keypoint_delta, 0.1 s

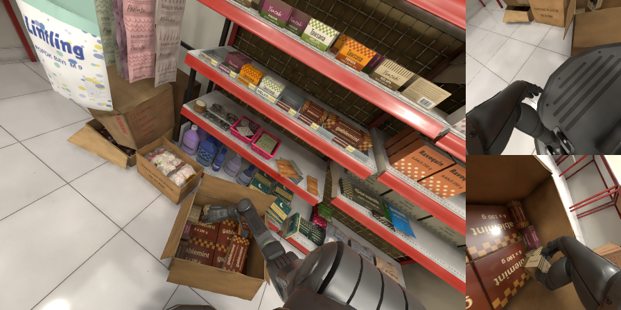R 185 833 336, -11 95 30, -95 -1 -31, 23, tips 16 29 123, 23 68 125, 6 67 124, -10 42 56, -22 41 51. L -60 744 -223, 34 93 -16, 44 -31 -85, 96, tips 15 12 123, 21 -106 124, 4 -106 125, -13 -107 122, -28 -104 102. Base. Head -48 29. Camera 1049, 25 70 67, 94 -34 0

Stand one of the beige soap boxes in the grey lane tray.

R498493497488501495515501506t504537483i498481494m499482492r499500500l500500500 L500500500500500500500500500 B500500500
